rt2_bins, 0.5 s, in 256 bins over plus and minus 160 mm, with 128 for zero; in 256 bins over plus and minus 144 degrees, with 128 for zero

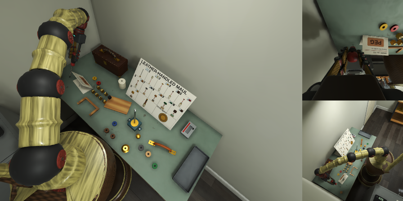R 686 325 138, -50 24 -83, -43 -90 0, 32. Base. Camera 54 -276 886, 50 0 -87, 20 -97 12

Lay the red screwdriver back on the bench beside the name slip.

0 153 116 95 125 120 128 199 128 128 128
